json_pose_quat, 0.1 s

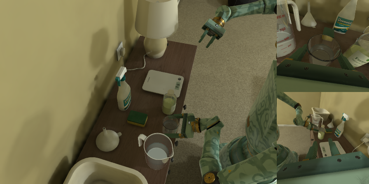R 436 -301 260, 32 89 -32, 91 -18 38, 36. L 511 115 52, 91 6 -40, 6 -100 -1, 96. Camera 470 672 998, 21 -59 -78, -95 -31 -2
{"right": {"position": [0.436, -0.301, 0.260], "rotation": [0.231, -0.554, -0.595, -0.534], "gripper": 0.036}, "left": {"position": [0.511, 0.115, 0.052], "rotation": [0.022, -0.837, -0.022, -0.547], "gripper": 0.096}}

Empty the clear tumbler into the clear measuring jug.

{"left": {"position": [0.512, 0.116, 0.052], "gripper": 0.056}}
